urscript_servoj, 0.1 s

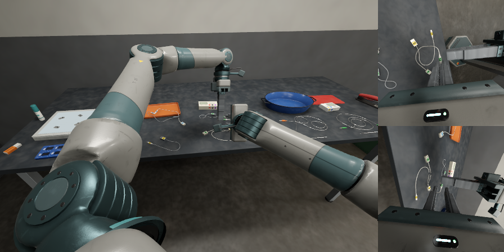R joints 81 -13 -88 84 -147 57 -30, 621 392 977, 55 64 -53, 34 41 85, 24. L joints 106 52 -115 67 126 -96 151, 618 436 966, -28 -34 -90, -58 -69 44, 7. Torso joints 651. Camera 113 69 1390, 52 60 -61, 76 -65 0
servoj([1.4101, -0.2183, -1.5281, 1.4649, -2.5700, 0.9873, -0.5227]) # right
rq_move(207) # right
servoj([1.8534, 0.9033, -1.9987, 1.1619, 2.2073, -1.6691, 2.6434]) # left
rq_move(241) # left
set_torso([0.651])

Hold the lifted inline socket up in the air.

servoj([1.4004, -0.2508, -1.5367, 1.3864, -2.5624, 0.9390, -0.5520]) # right
rq_move(255) # left
